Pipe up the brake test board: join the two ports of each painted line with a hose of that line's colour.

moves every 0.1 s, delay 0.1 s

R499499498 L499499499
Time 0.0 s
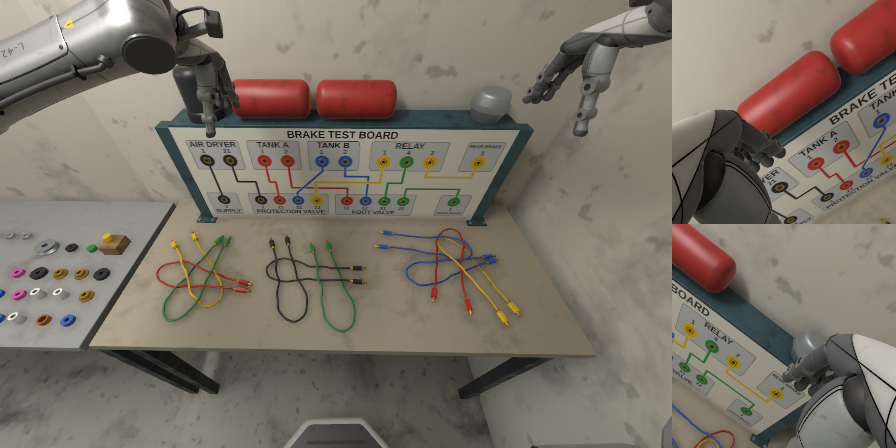C548 R591545353500600500500500600104t509490633i525612635m507613635r489613631e643541276 L445555373500600500500500400104t509510633i525388635m507387635r489387631e373537304 E499547

Ri499500500m500498500
Ri497500500m499479498r500489501
Ri494500500m498453484r499455493
Ri493500499m500443458r499437468
Rm501461455r500449443
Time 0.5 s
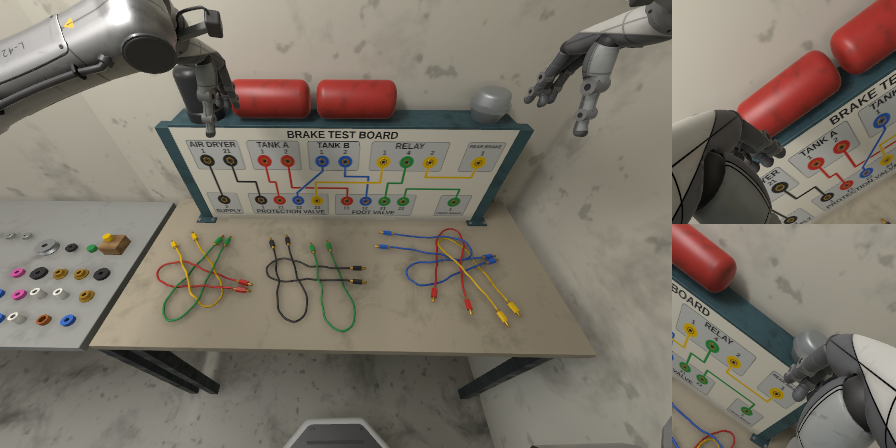C548 R591545353500600500500500600087t509490633i520612635m505574625r488579628e643541276 L445555373500600500500500400104t509510633i525388635m507387635r489387631e373537304 E499547

Rm502485469r500478451
Rm501496488r501496479
Rm500499493r501500494
Rm500500495r501501497
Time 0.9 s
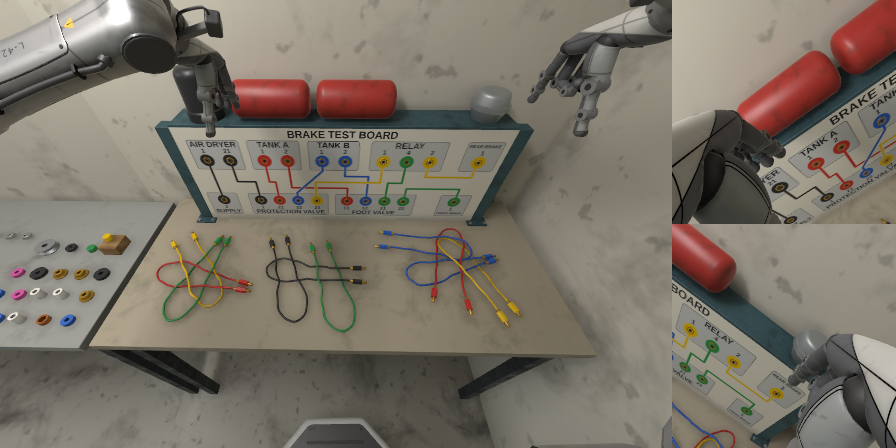C548 R591545353500600500500500600074t509490633i517612634m507547585r488543574e643541276 L445555373500600500500500400104t509510633i525388635m507387635r489387631e373537304 E499547

hold
hold
hold
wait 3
R496508500500501503500t501504501i500492502 L499499492
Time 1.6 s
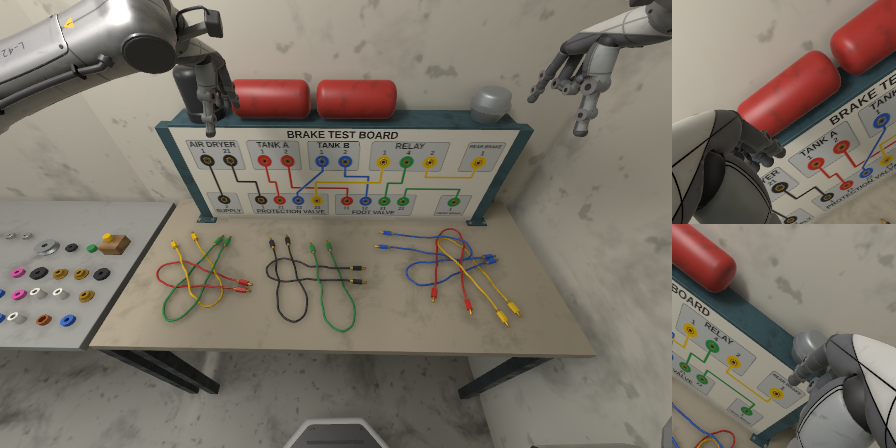C548 R591545353500600500500500600074t509490633i517612634m507547580r489544572e643541276 L445555373500600500500500400104t509510633i525388635m507387635r489387631e373537304 E499547

R492519502500502507500t501508501i499489502 L499499487
R487535505500503510500t502510501i500487501 L499499485
R483546507501503511500t502510500i500489499 L499500487
R481553509501503510500t501509500i500490496 L499500491
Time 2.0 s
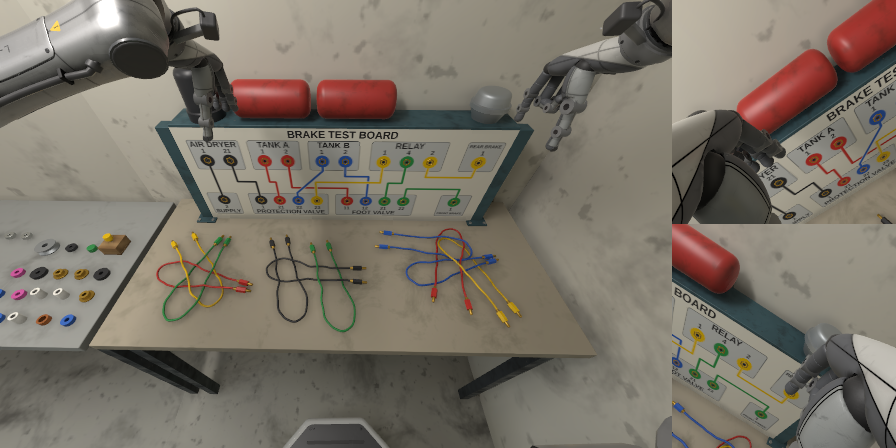C548 R586559356488599500504500600054t510501634i516597635m507547580r489544571e645549275 L445555368500600500500500400104t509510633i525388635m507387635r489387631e371537302 E499547

R480553510501503509500t502509497i500491493e498538500
R480553510501503509500t502509493i500491490e495540502
R480553510501502508500t502510490i500491492e493538503
R481553510501502507500t502509491i500491496e492538502
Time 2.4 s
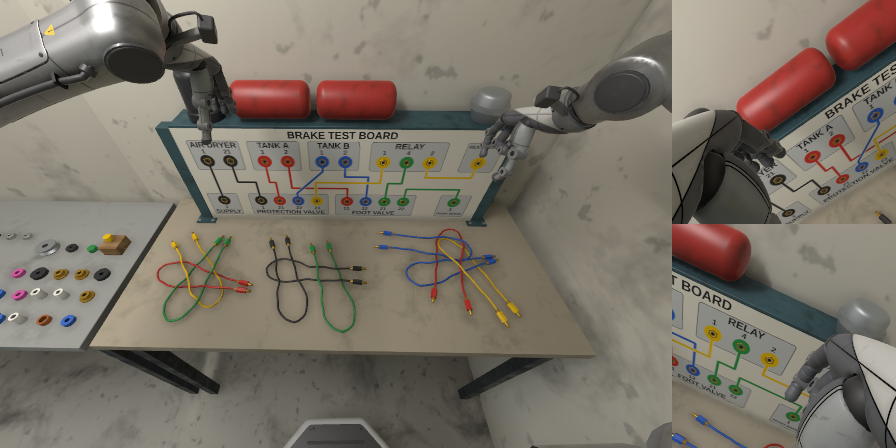C548 R578581360475597502508500600035t513514627i516583625m507547580r489544571e643564274 L445555367500600500500500400104t509510633i525388635m507387635r489387631e371537302 E499547

R481552511501502507500t502510495i501490499e490538502
R482553511501503507500t502509498i501494500e488540501
R482554512501502507500i501495500
R482553513501502507500t501504500i501496500
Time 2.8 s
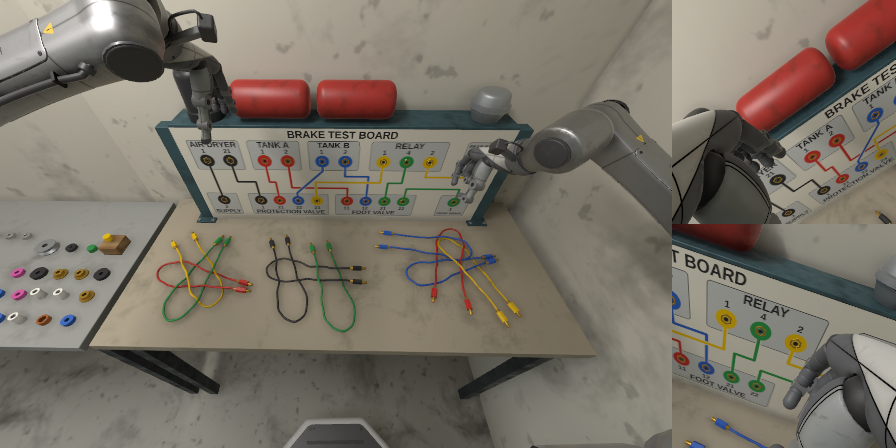C548 R571601365467594503511501599020t515524622i517574624m507547580r489544571e640576275 L445555367500600500500500400104t509510633i525388635m507387635r489387631e371537302 E499547

R482553514501502506500t500504500i500496500
R483552515501503506500t501504500
R484552516502503507500t500502499i500497499e478539501
R485552517502502507500t500508498i501492497m500500498r500500498e476539500
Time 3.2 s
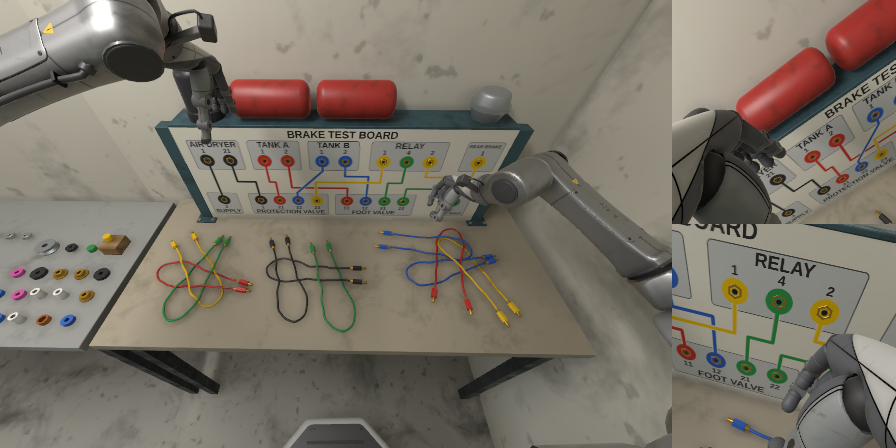C548 R564622372458591505513501599013t516529622i518571624m507547580r489544571e634590275 L445555367500600500500500400104t509510633i525388635m507387635r489387631e371537302 E499547

R485553518502502507500t500502500i500500499m500500501r500499500
R487552520502503507500i500503501m500500501
R488552522502503507500r500500501
R490551525502503508500
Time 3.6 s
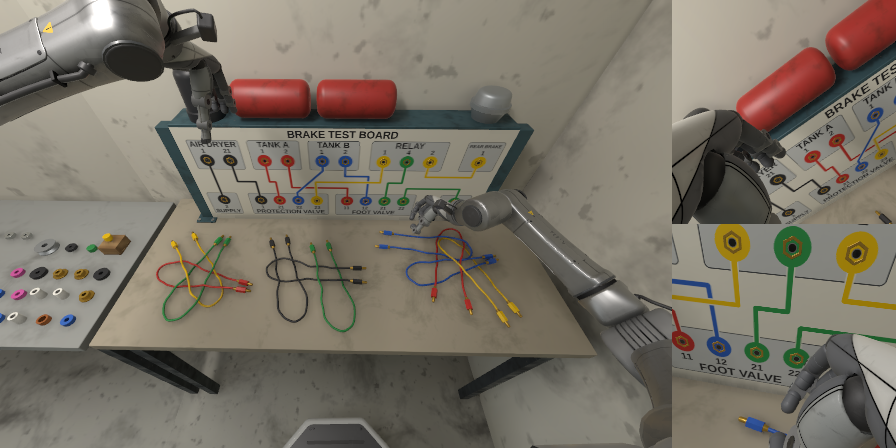C548 R557647381448585508516501599011t517532622i518570624m507547580r489543571e622607276 L445555367500600500500500400104t509510633i525388635m507387635r489387631e371537302 E499547

R492548526502503508500e466525510
R496537523e470518511
R498525518
R500511511
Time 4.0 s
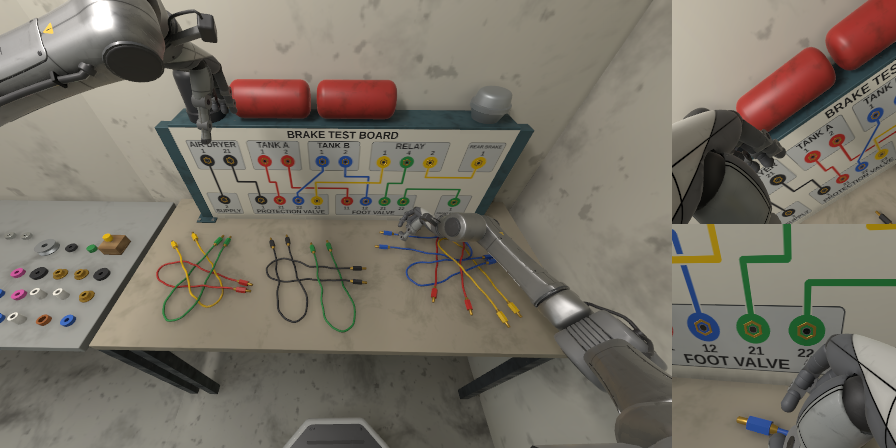C548 R554662390442581510518501598011t517531622i518571624m507547580r489544571e613614278 L445555367500600500500500400104t509510633i525388635m507387635r489387631e371537301 E499547

R501503504501501500500
hold
hold
hold
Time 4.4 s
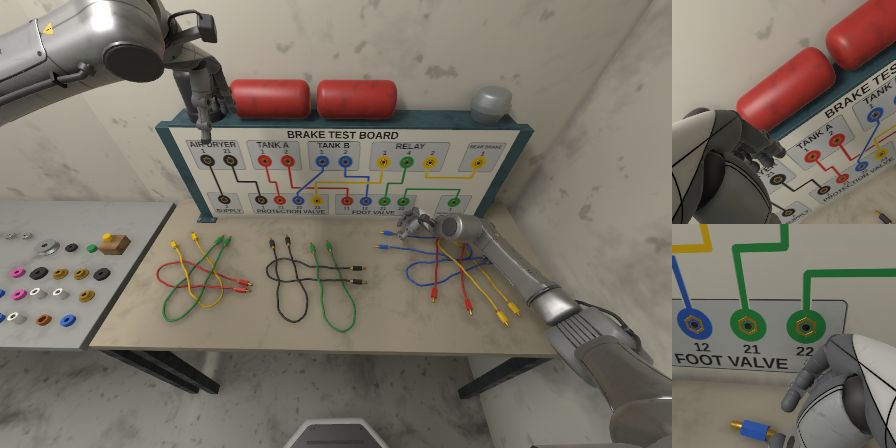C548 R555664392442581511519500598011t517531622i518571624m507547580r489544571e610615280 L445555367500600500500500400104t509510633i525388635m507387635r489387631e371537301 E499547

hold
R500498499
R500497498 L500498498
hold
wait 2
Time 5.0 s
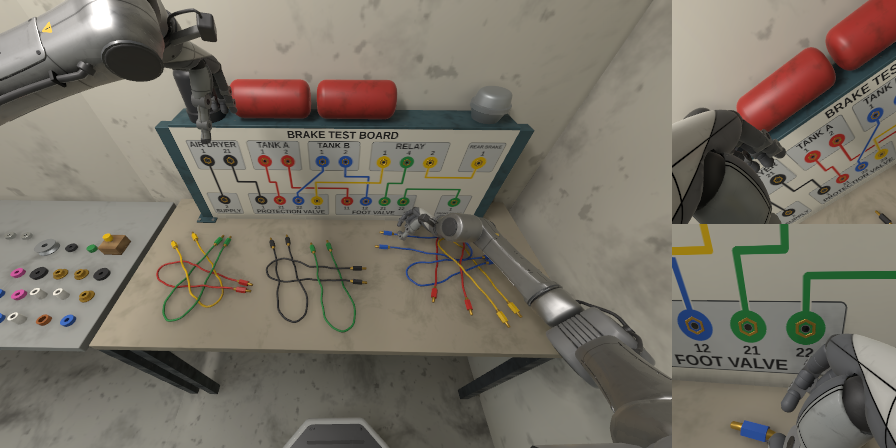C548 R555664392442581511519500598011t517531622i518571624m507547580r489544571e610615280 L445555367500600500500500400104t509510633i525388635m507387635r489387631e371536301 E499547

hold
R490507502500502498500
R482514504499503496500
R481516504499502496500
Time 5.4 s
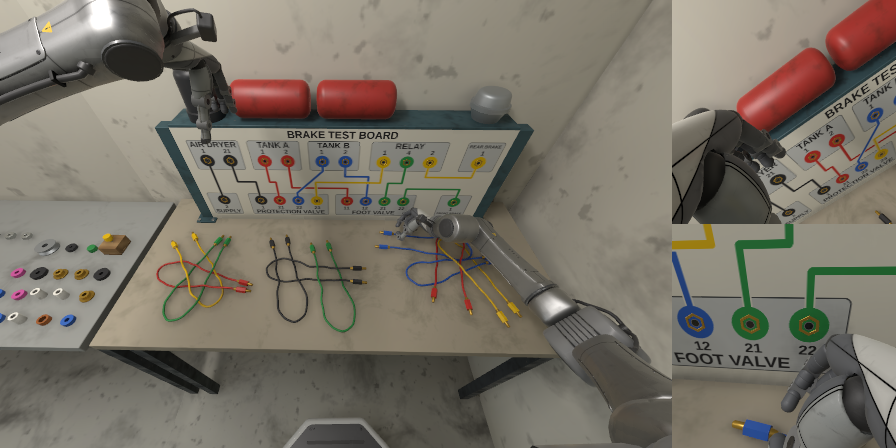C548 R551667393444582512521500598011t517531622i518571624m507547580r489544571e607616282 L445555367500600500500500400104t509510633i525388635m507387635r489387631e371536302 E499547

R488514502
R495513500
R499509499
R500504499 L501499498
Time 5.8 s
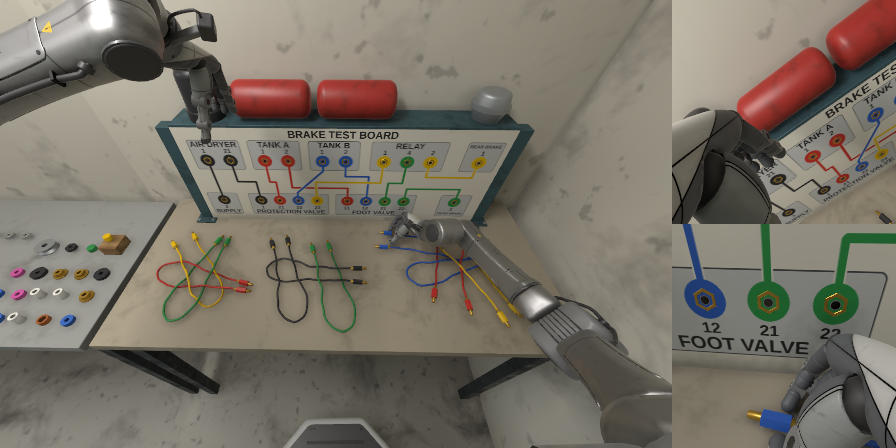C548 R548673394446583512522500598011t517531622i518571624m507547580r489544571e604617284 L445555367500600500500500400104t509510633i525388635m507387635r489387631e371536301 E499547

hold
Rt500501500i500498500
Rt501504500i500495500
hold
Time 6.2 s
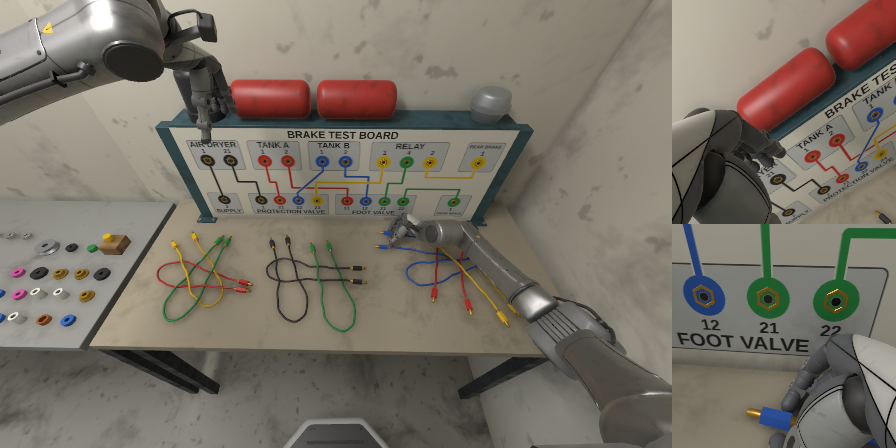C548 R548673394446583512522500598010t517532622i518570624m507547580r489544571e604617284 L445555367500600500500500400104t509510633i525388635m507387635r489387631e371537302 E499547

Rt500504500i500495500
Rt500504500i500495500
Rt500502500i500497499
Rt501510496i502490495m500500497r500500497
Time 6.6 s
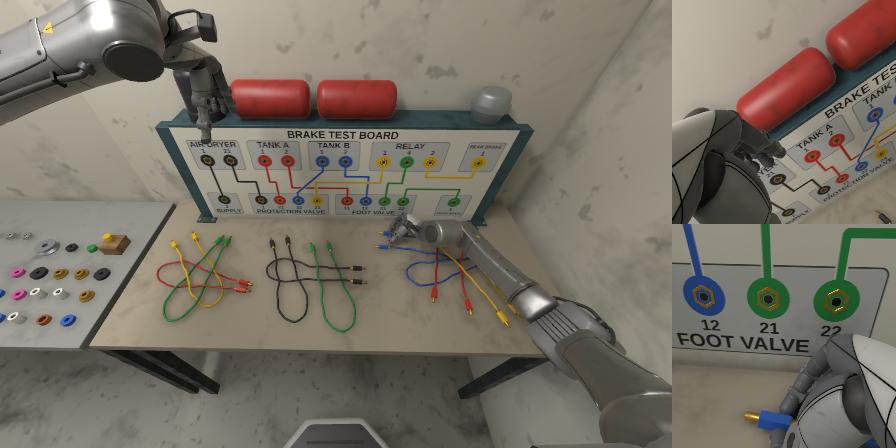C548 R548673394446583512522500598004t517536622i518565624m507547580r489544571e604617284 L445555367500600500500500400104t509510633i525388635m507387635r489387631e371537302 E499547

Rt501517493i503483491
Rt502520492i504482490m500500496r500500497
R500496498t501515495i503487494m500500497r500500497
R501491498t501515495i503486494m500500497r500500497
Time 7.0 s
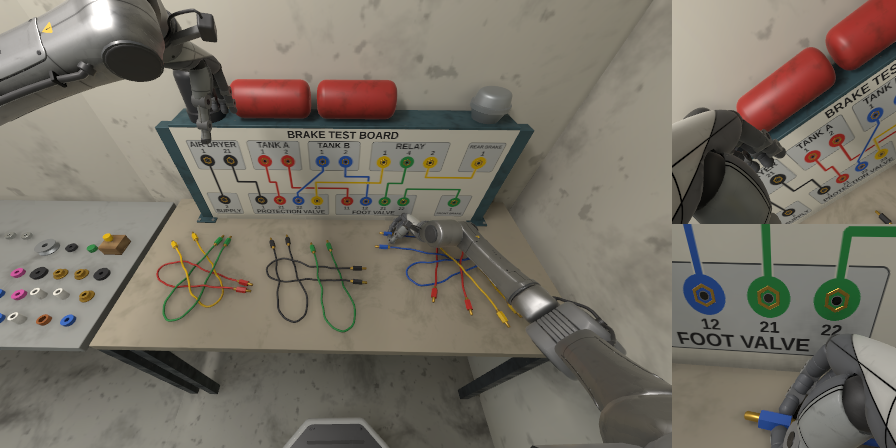C548 R548673394446583512522500598002t518537621i519563622m507547576r489544568e604617284 L445555367500600500500500400104t509510633i525388635m507387635r489387631e371537301 E499547

R500484499t501510497i502491496m500500497r500500497
R500480499t500508498i500493497m500500497r500501497
R500476499t501508498m500500497r500501497e504496502
R500477499t501509497m500500497r500501497
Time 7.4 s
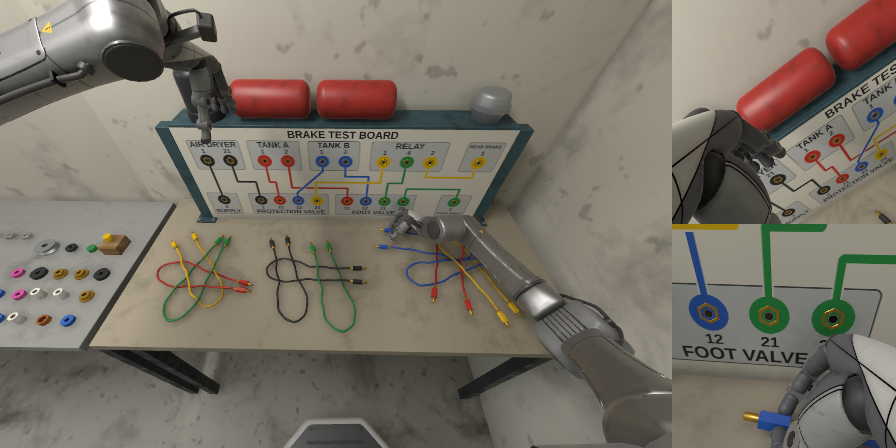C548 R548667393446583512522500598002t517537622i519564623m507547572r489544564e606616284 L445555367500600500500500400104t509510633i525388635m507387635r489387631e371536301 E499547

R500485499
R500493499t501509497m500501497r500501498
hold
hold
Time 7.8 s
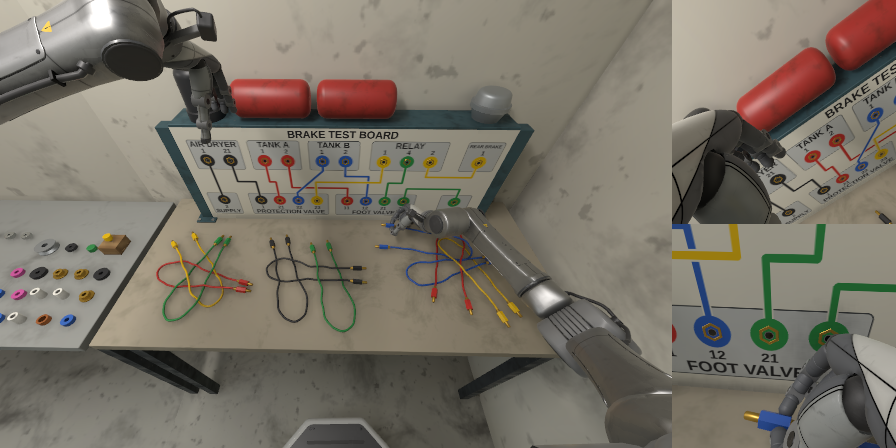C548 R548662393446583512522500598003t517537622i519564623m507548569r489545561e608614284 L445555367500600500500500400104t509510633i525388635m507387635r489387631e371536301 E499547

hold
L500499499501500500500
L501498502503501500500
L503496506506503500500
L505493511509504500500e500503501
L507491514512505500500e501501501
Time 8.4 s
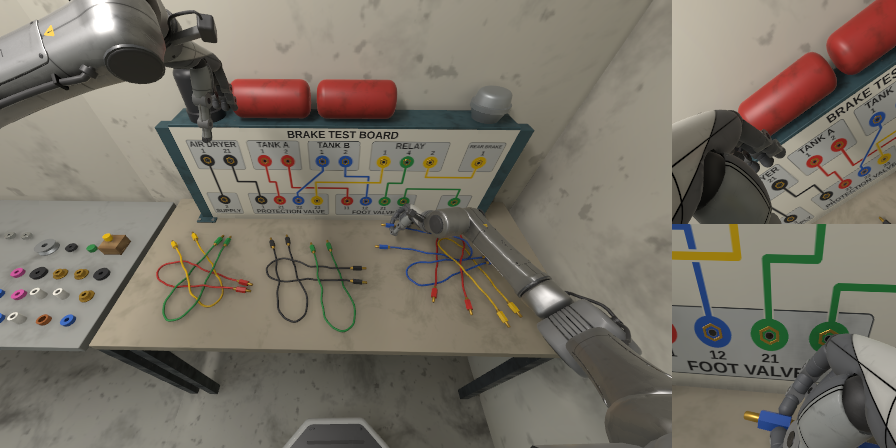C548 R548662393446583512522500598003t517537622i519564623m507548568r489546561e608614284 L446554369500600505497505400104t509510633i525388635m507387635r489387631e371537301 E499547

L509488517515507500500e500501500
L511485518518510501500e499506500
L512482519521511502500e497508499
L513480518524513503500e496507497
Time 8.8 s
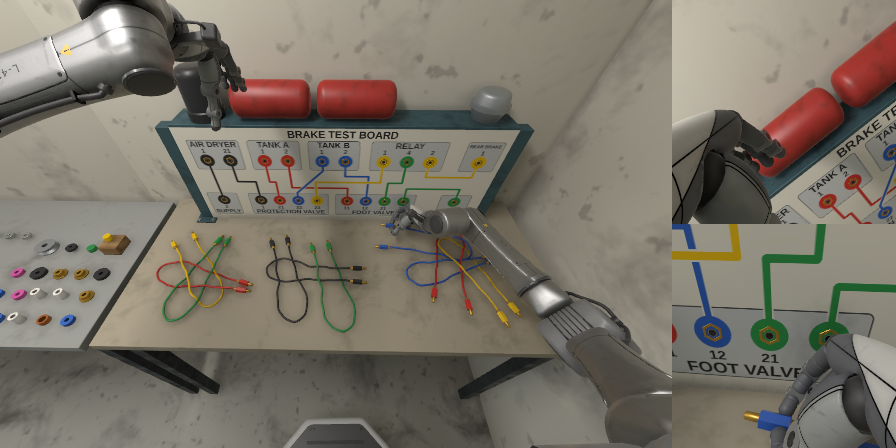C548 R548662393446583512522500598003t517537622i519564623m507548568r489546561e608614284 L449550377501597524488524404104t509510633i525388635m507387635r489387631e371537301 E499547

L515478515526514505500e495506496
L517478510528516507500e495506495
L519479504529518510500e493509494
L522483497530521513500e493511493
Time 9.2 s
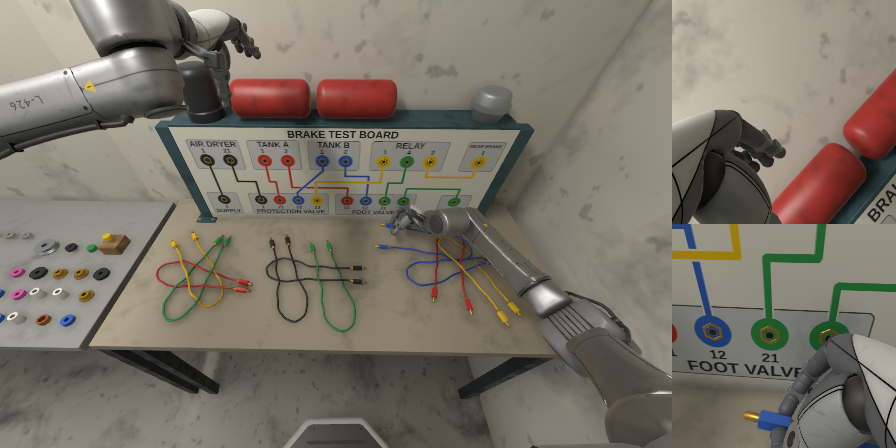C548 R548662393446583512522500598003t517537622i519564623m507548568r489546561e608614284 L457539385503580560464557426104t509510633i525388635m507387635r489387631e368539299 E499547

L526489488530523516500e493510492
L530497479530526519500e492508490
L533508469529528522500e491509489
L535521459528530526500e492508489
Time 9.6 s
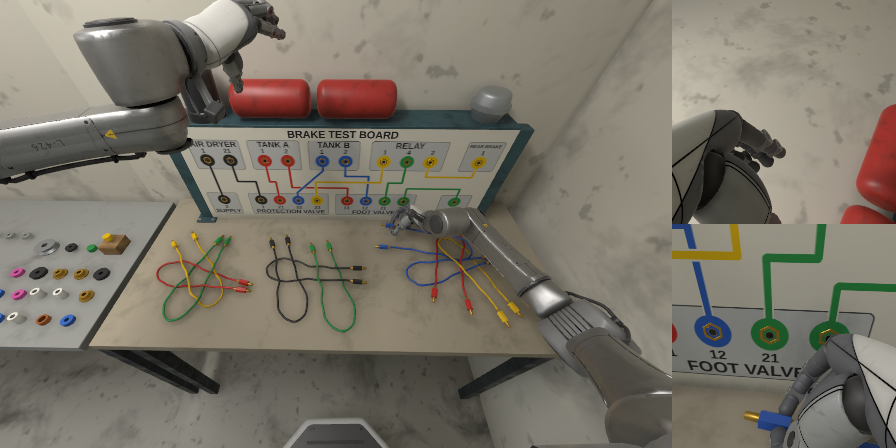C548 R548662393446583512522500598003t517537622i519564623m507548568r489546561e608614284 L468535381512550586431566471104t509510633i525388635m507387635r489387631e365542295 E499547

L533536451526531530500e490509488
L530551445524532534500e491508489
L525564439523533537500e493507490
L520569434524536540500e495504493
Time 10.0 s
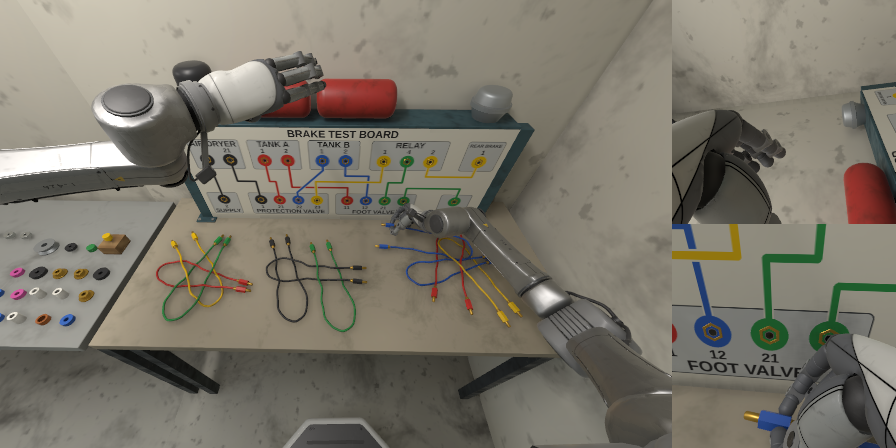C548 R548662394446583512522500598003t517537622i519564623m507548568r489546561e608614284 L481547364531528591409537520104t509510633i525388635m507387635r489387631e362544291 E499547

L513572432526539543500
L503569437529540545500e501503500
Rt501509496i501494498m500501500r500501500 L492566445529540544500e501501502
L479565457528538544500e504498504
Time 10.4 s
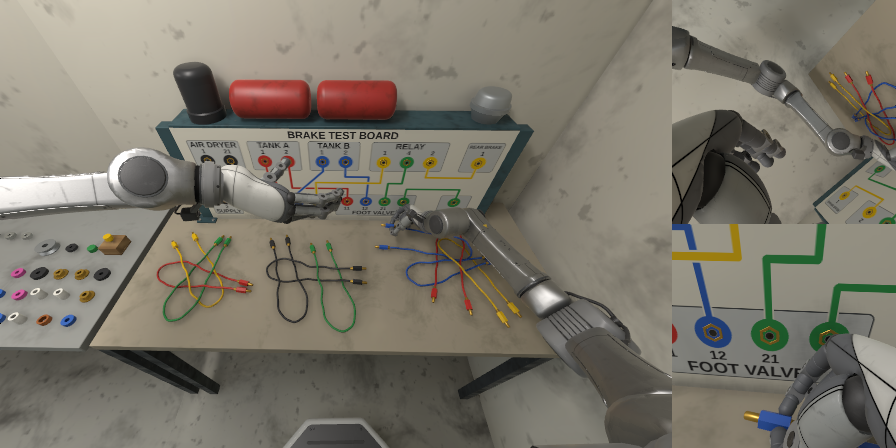C548 R548662394446583512522500598003t517537622i519564623m507548568r489546561e608614284 L487579333566521572439459568104t509510633i525388635m506387635r489387631e360545288 E499547

L468561469526536544500e503498505
L459556481524533543500e505499506
L454546493522530542500e504496507
L452536502520526540500e505495508
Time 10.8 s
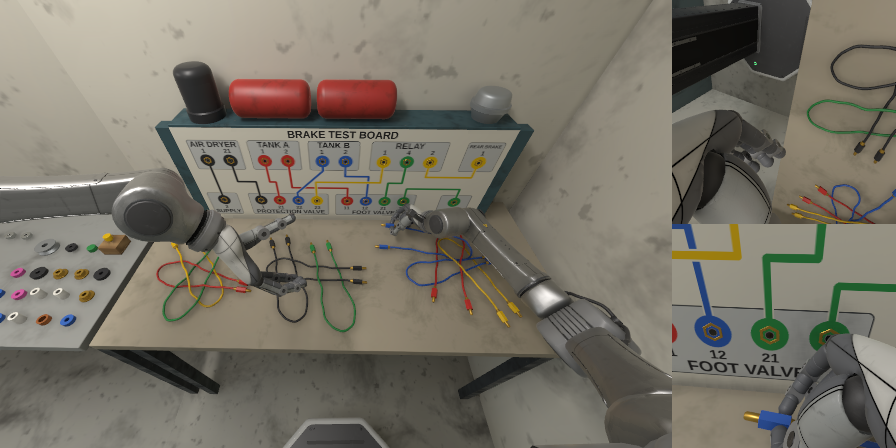C548 R548662394446583512522500598003t518537621i519565624m507549568r489547561e608614284 L476601322578538550501419559104t509510633i525388635m506387635r489387631e360544288 E499547

L453526508518522538500e506498509
Rt501508497i501492496 L455517513516519535500e506497509
L458509515513516532500e507498509
L462503516511512528500e505498507
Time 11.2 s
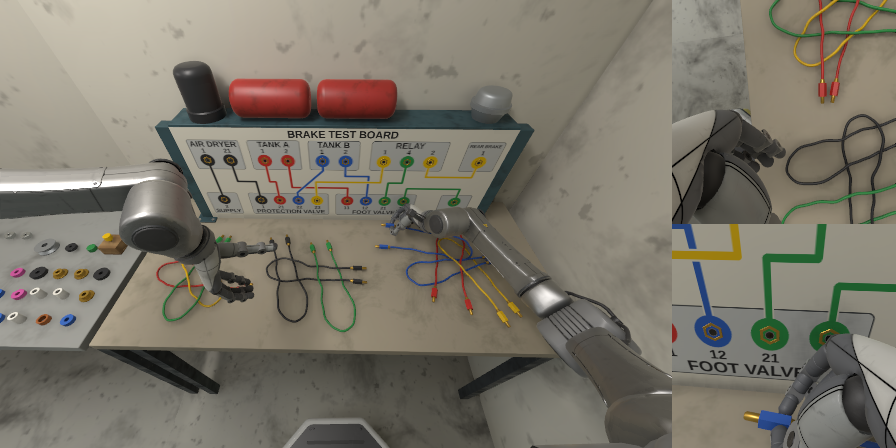C548 R548662394446583512522500598003t518538621i519564624m507549568r489547561e608614284 L456615325566564539558423526104t509510633i525388635m506387635r489387631e361543290 E499547

L467499514510509525500e503499506
L473496513509507521500e504500506
L479495510507505517500e504500506
L485496508505503512500e502501504
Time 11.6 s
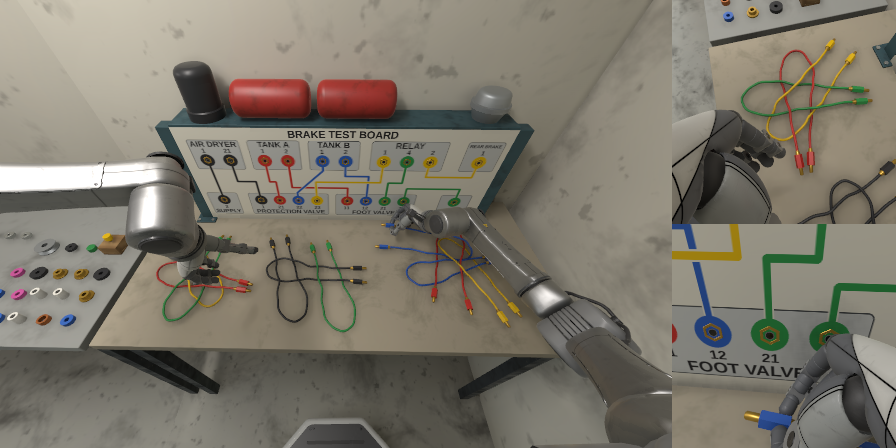C548 R548662394446583512522500598003t518537621i519564623m507549568r489547561e608614284 L440615332546579541586448503104t509510633i525388635m506387635r489387631e362541291 E499547

L490496505503501507500
L495498501501500504500
hold
hold
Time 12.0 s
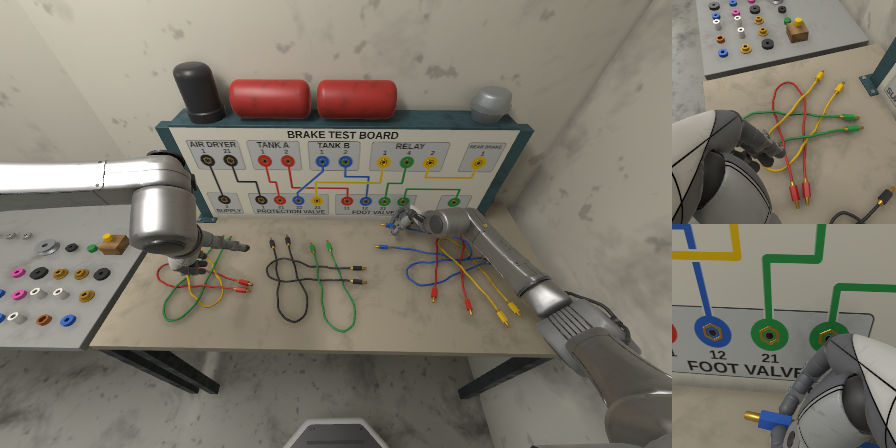C548 R548662394446583512522500598003t518537621i519564623m507549568r489547561e608614284 L436615334539581543590457500104t509510633i525388635m506387635r489387631e362541292 E499547

hold
hold
hold
Li498500500m499509500r500503500
Li496500500m499532493r499527500
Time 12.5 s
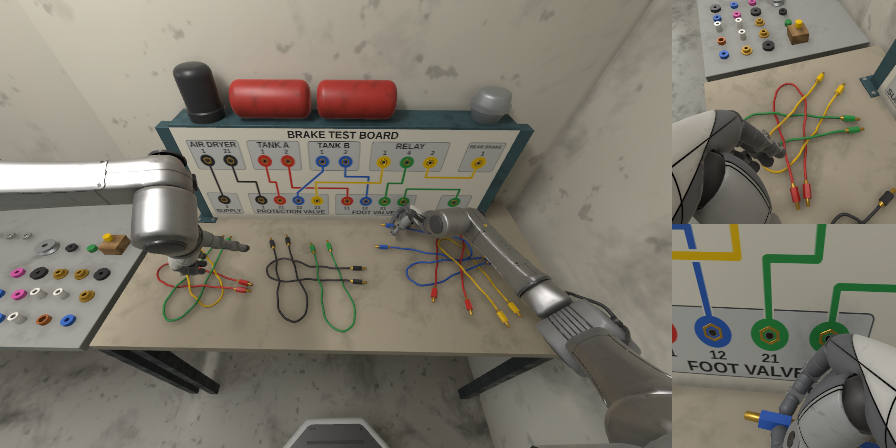C548 R548662394446583512522500598003t518537621i519564623m507549568r489547561e608614284 L436615334539581543590457500104t509510633i525388635m506388635r489387631e362541292 E499547

Li493500500m499556471r499558481
Li494500500m501549453r500561454
Lm503528456r501535447
Lm502508476r501511466
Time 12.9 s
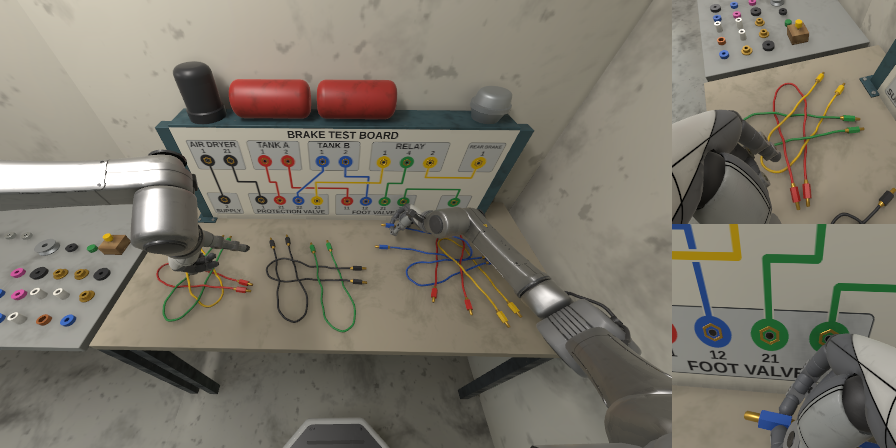C548 R548662394446583512522500598003t518537621i519564623m507549568r489547561e608614284 L436615334539581543590457500076t509510633i517388635m506449596r488453597e362542292 E499547

Lm500502491r501502488
Lr501500494
hold
Lr500499497
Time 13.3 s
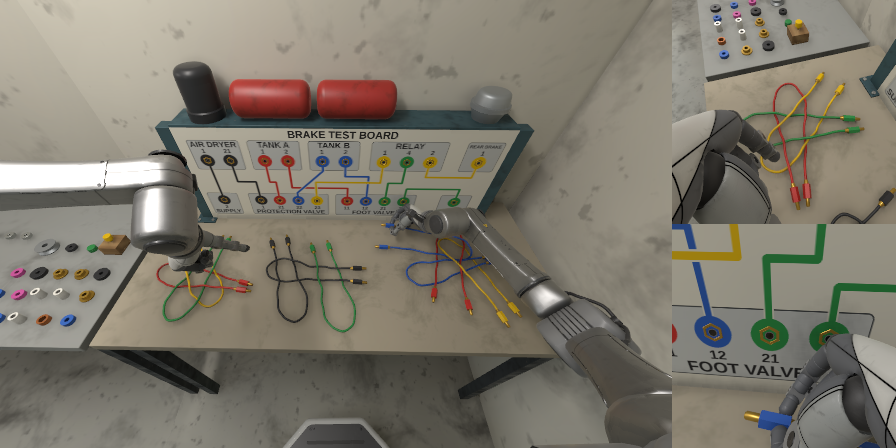C548 R548662394446583512522500598003t518537621i519564623m507549568r489547561e608614284 L436615334539581543590457500074t509510633i517388634m507453580r489457573e362542292 E499547

Rt500508498
hold
hold
hold
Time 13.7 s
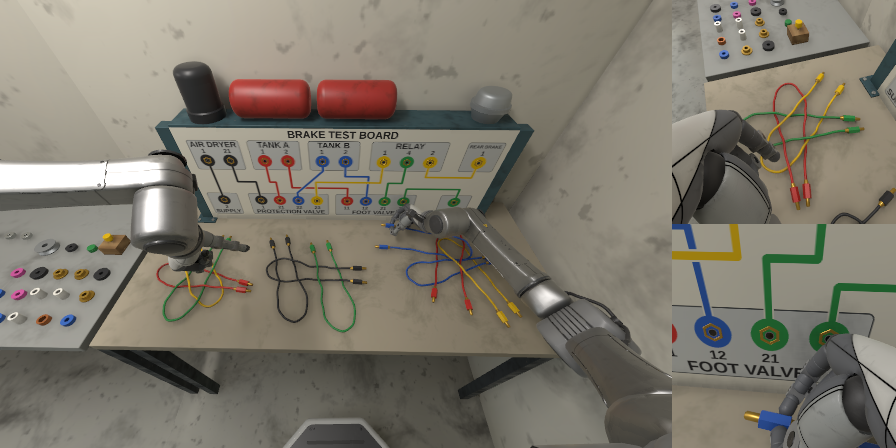C548 R548662394446583512522500598003t518537622i519564623m507549568r489547561e608614284 L436615334539581543590457500074t509510633i517388634m507453580r489456572e362542292 E499547

R500489493500500501500t501510496i502490496 L505500500502504499500t500496500i499506501
R500479487500499503500t501513495i502487494 L511501501504508499500t501493501i499510501
R502470481499497509500t501514495 L522502503506512498500t502491501i500511501
R503467478498495515500t501517493i503484492 L532503505508515498500t501490500i500510500
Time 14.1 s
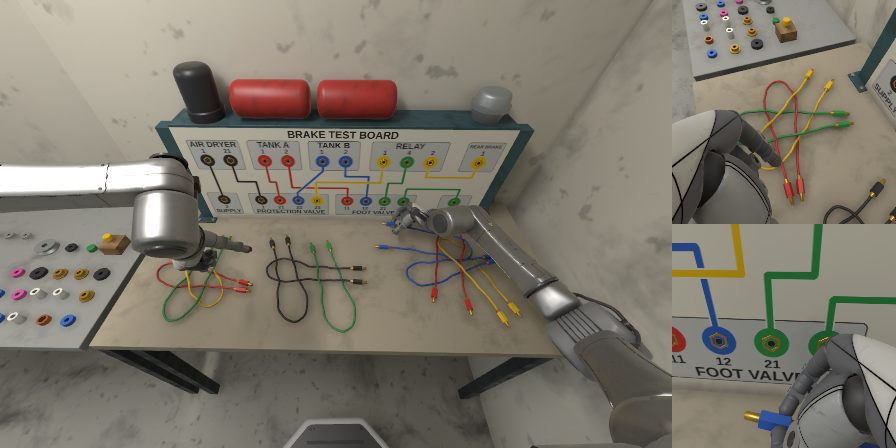C548 R548657390443582512521501598003t518537622i519564623m507549568r489547561e610614282 L439616334543579543589456492064t510504634i516396635m507453580r489456572e363542292 E499547

R504465478498494518500t502520491i504481489e513502483 L543504508508517497500t502490500i500510497
R504466479497494520500t502523489i504479487e507506483 L550504510508517497500t502490497i500511494
R504468480497493520500t502526488i505476485 L553504511508516496500t502490494i500510491
R504469481497493520500t503529486i505474483 L554505511507515495500t502490490i500509491
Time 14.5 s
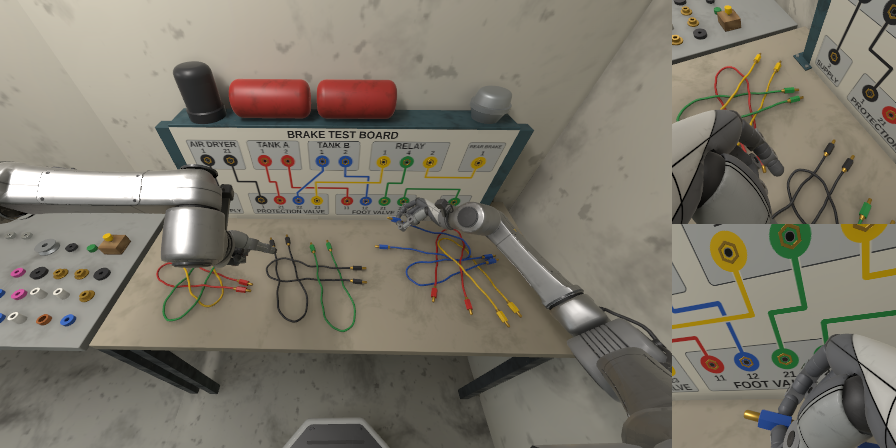C548 R548641381422563503511509599002t518538621i520563623m507549568r489547561e616614273 L461617339558572539581454464040t512489631i516413629m507453580r489456572e372550303 E499547

R503470481496493520500t504530485i505473482 L554505511506514495500t502491491i500509495e531517527
R502471483496494520500t503529485 L554504511506514495500t502491495i501509498e534513526
R502472484496494520500t503529484 L554504511506513495500t501492498i501510500e533516523
R503473485495493520500t503529484 L554505512505513495500t501494500i501506500e533516521
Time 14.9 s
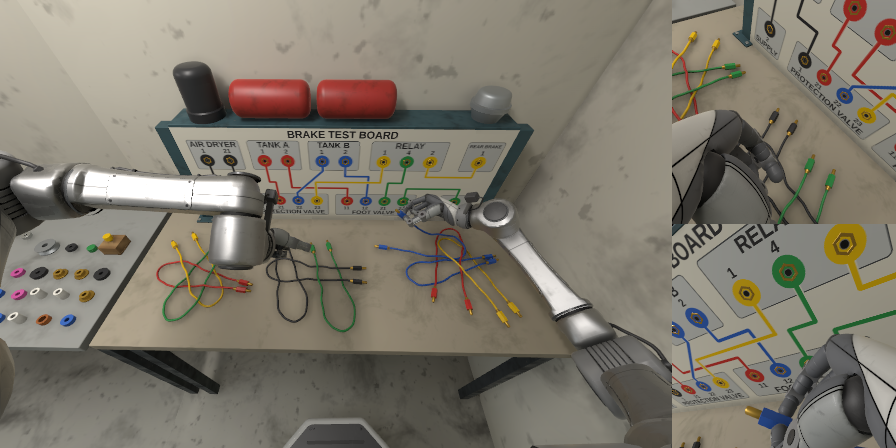C548 R549629374410543494501515599001t518539622i519562622m507549568r489547561e616617269 L481619343568566533571453447024t515479623i517423624m507453580r489456572e382554312 E499547

R502473486495493520500t503529484i506474483 L554505512505514495500t501496500i501505500
R501474488495494520500t503529484 L554505512505514494500t500496500
R501474490495494519500t503529484 L553504513505514493500t501496500
R501475490494493519500t503529484 L552504513505515493500t500499499
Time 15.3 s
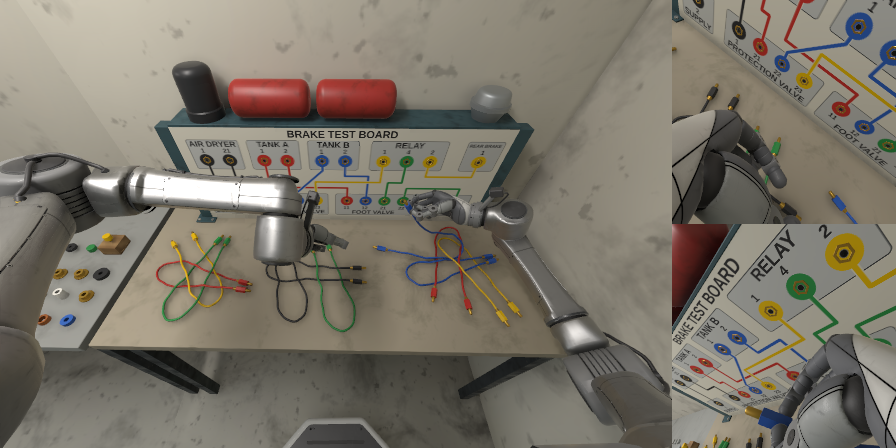C548 R550617369402515484487520597001t518539622i519562622m507549568r489547561e613621267 L504621347578559522555453432015t516473623i518429624m507453580r489456572e395561319 E499547

R500474491494493519500t503529484 L549503513504517492500t500495498i500505498m500500499r500500499
R499474493494494519500t503529484 L545503513504517492500t501497500i499500500m500501500e522505508
R499474495493494518500t503529484 L534502511503512494500
R498474495493494517500t503529484 L522500508502507496500t500500501i500498501m500500501
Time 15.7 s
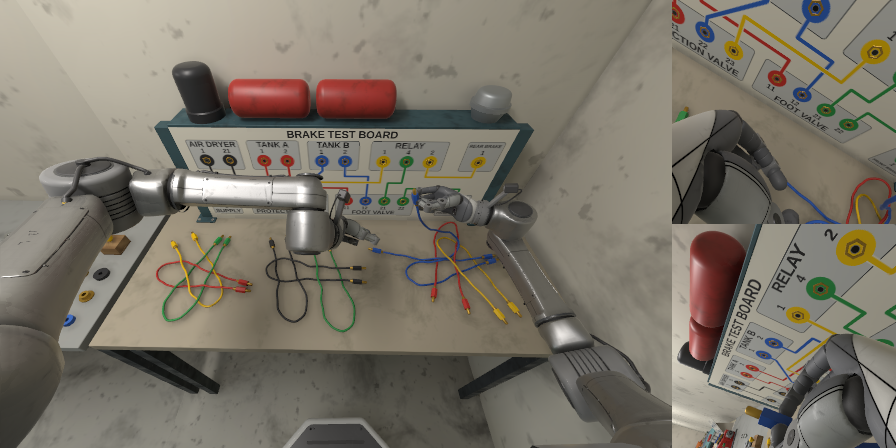C548 R550606365404487475473522594000t518539622i519563623m507549568r489547561e608623268 L525623352587550506533452419010t517469622i518431623m507453580r489456571e406565323 E499547

R498475496495495512500t503529484 L510499503i500499500r500500501
R498477497498497507500t503529484 L502499500
R499485498t503529484
Rt503529484
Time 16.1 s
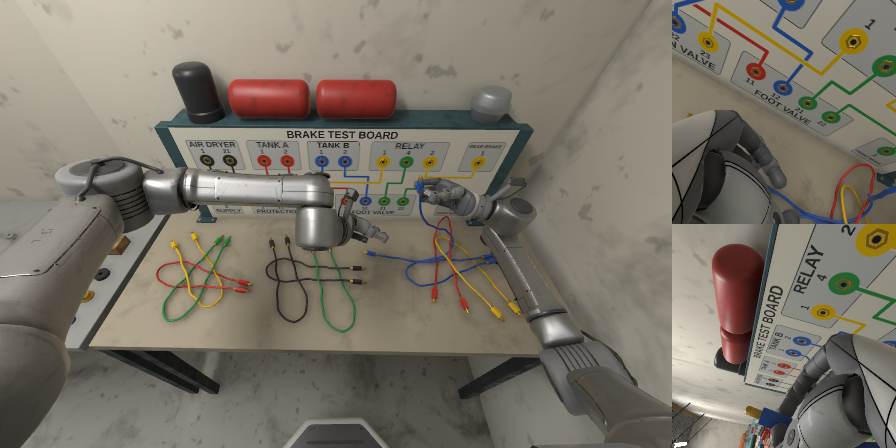C548 R550596364409471471464523590000t518539622i519563623m507549568r489547561e606624271 L529623353588547503529452417011t516469622i518429624m507453580r489456572e410566325 E499547

Rt503529484
Rt503529484
Rt503529484 L499499499
Rt503529484
R497499498t503529484
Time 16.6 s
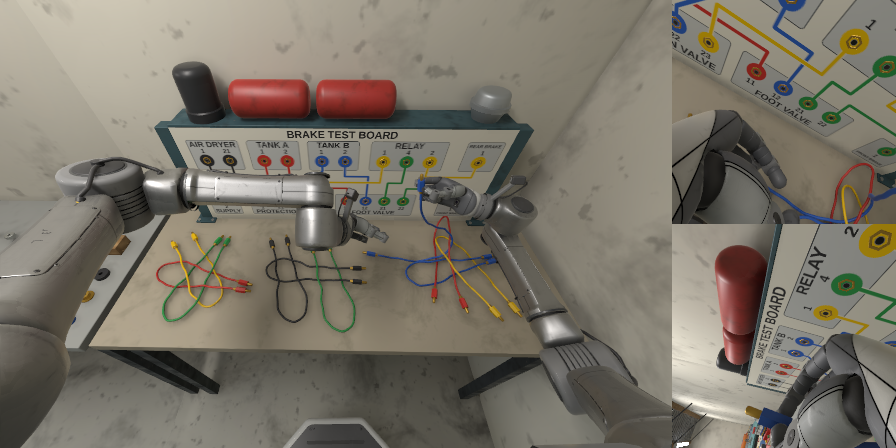C548 R550596364409471471464523590000t518539622i519563623m507549568r489547561e605624271 L529623353588547503529452417011t516469622i518429624m507453580r489456572e410566325 E499547

Rt503529484 L498499498
Rt503529484
Rt503529484
Rt503529484
Rt503529484
Rt503529484 L500498500501501500500
